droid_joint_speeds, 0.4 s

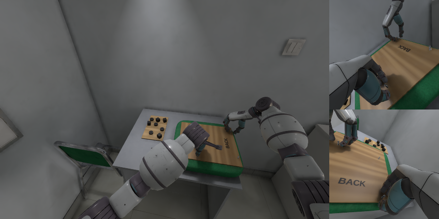R joints 66 31 -11 56 63 -81 -63, 855 -435 832, 1 0 -100, 59 81 0, 24, tips 21 36 153, 29 80 155, 6 80 154. L joints 57 3 -50 95 10 -83 33, 695 -187 834, -1 -1 -100, -94 35 1, 24, tips 22 -36 153, 30 -80 155, 6 -80 155. Torso joints 482. Base. Head 0 35. Camera 202 0 1462, 81 0 -58, 0 -100 0

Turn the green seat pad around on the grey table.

[0.04, -0.01, -0.01, -0.06, 0.00, 0.00, -0.03, 0.86, 0.003, 0.016, -0.003, -0.001, -0.012, -0.002, 0.000, -0.005, 0.000, 0.01, -0.01, 0.00, -0.03, 0.00, 0.01, -0.01, 0.88, 0.001, -0.020, -0.004, 0.000, 0.016, -0.005, 0.001, 0.010, -0.005, 0.000, 0.000, 0.000, 0.000, 0.00, 0.00]
